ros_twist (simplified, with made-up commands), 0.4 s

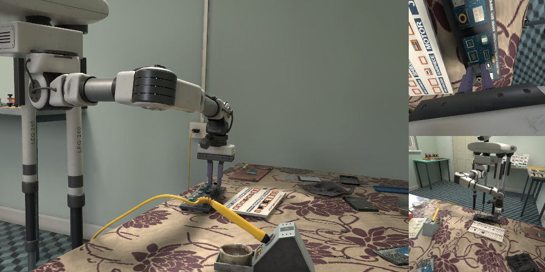R 536 371 41, -1 -1 -100, -92 -39 1, 18. Base. Camera 1211 -631 332, -58 81 -12, 81 59 4

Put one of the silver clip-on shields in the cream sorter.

twist: {linear: {x: 0.000, y: 0.000, z: -0.001}, angular: {x: 0.00, y: 0.00, z: 0.00}}
gripper: {position: 0.000}
cmd_vel: {linear: {x: 0.000, y: 0.000}, angular: {z: 0.000}}
